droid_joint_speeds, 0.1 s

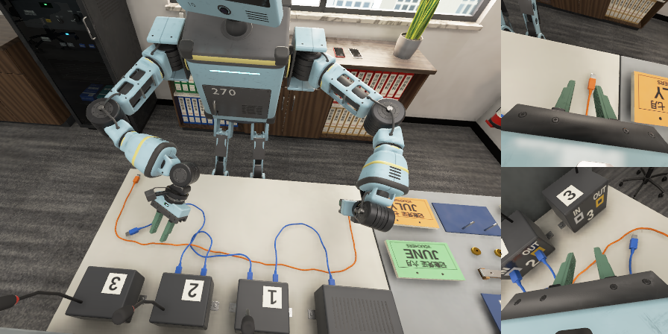R joints 101 27 -97 93 -149 87 105, 627 -185 90, 62 -36 -69, -51 -86 -1, 36. L joints 106 49 -106 64 -76 107 -167, 443 443 64, -65 3 -76, 4 100 1, 36. Torso joints 428. Base. Camera 910 99 789, -64 -2 -77, -8 100 3

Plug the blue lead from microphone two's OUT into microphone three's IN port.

[-0.08, 0.22, 0.00, 0.19, 0.07, 0.43, 0.53, 0.68, 0.01, 0.01, 0.00, 0.03, 0.00, 0.00, 0.02, 0.68, -0.001, 0.000, 0.000, 0.00]
